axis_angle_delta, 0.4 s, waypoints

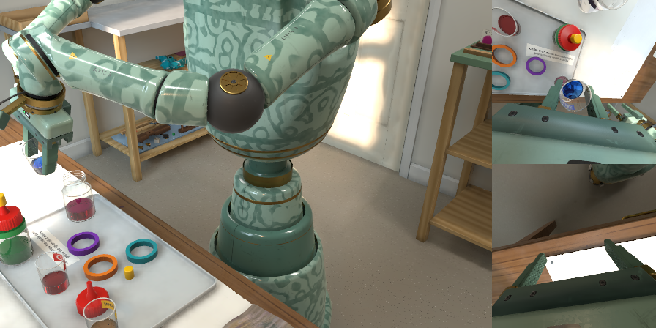R 362 -441 45, 0 0 -100, 0 100 0, 110. L 520 -74 173, 6 -34 -94, 5 -94 34, 43. Base. Camera 807 701 588, -62 -60 -50, -69 72 0

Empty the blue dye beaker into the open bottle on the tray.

right position: 0.0 0.0 0.0
left position: -7.5 -6.5 -2.4; rotation: -0.11 0.55 0.83 28.3; gripper: 3.9
base: 0.0 0.0 0.0
